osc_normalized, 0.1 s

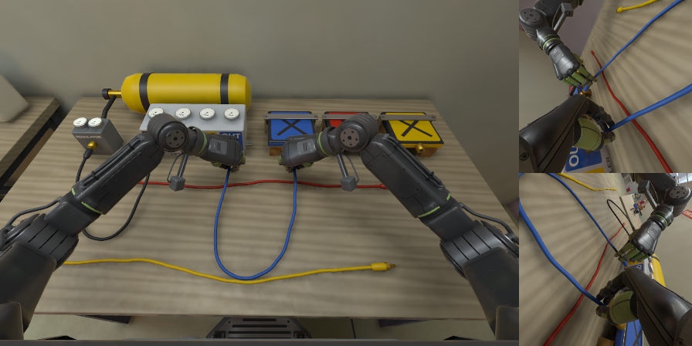R 509 -94 897, 38 -1 -92, -2 100 -1, 6, tips 14 32 126, 24 53 126, 7 53 126, -10 40 66, -21 39 60. L 512 83 895, 38 0 -92, 1 100 1, 6, tips 15 -34 126, 25 -54 126, 7 -55 127, -10 -40 66, -21 -39 60. Base. Head 0 53. Camera 97 -1 1418, 60 0 -80, 0 -100 0

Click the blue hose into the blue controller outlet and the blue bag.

[0.028, -0.002, -0.002, 0.000, 0.000, 0.000, 1.00, 0.000, 0.000, 0.000, -0.001, 0.021, 0.006, 0.000, -0.019, 0.004, 0.000, 0.000, 0.000, 0.000, 0.000, 0.000, 0.024, -0.004, 0.001, 0.000, 0.000, 0.000, 1.00, 0.000, 0.000, 0.000, 0.000, 0.000, 0.000, 0.000, 0.000, 0.000, 0.000, 0.000, 0.000, 0.000, 0.000, 0.000, 0.000, 0.000, 0.000, 0.000, 0.000]
